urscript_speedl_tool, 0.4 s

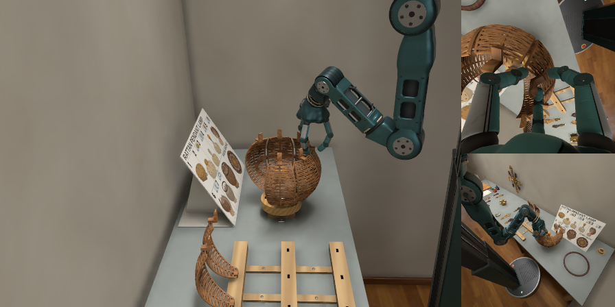R 210 612 1259, -5 100 -2, 40 0 -92, 40, tips 0 -29 152, 24 14 152, -24 14 153. Base. Camera 855, -3 44 90, 100 7 0

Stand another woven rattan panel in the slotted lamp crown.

speedl(in_tool([-0.003, 0.000, -0.059, 0.00, 0.00, 0.00]), a=5)
rq_move(176)
set_thumb([0.000, -0.008, -0.001])
set_index([0.010, 0.005, 0.000])
set_middle([-0.009, 0.004, 0.000])
set_base([0.000, 0.000, 0.000])
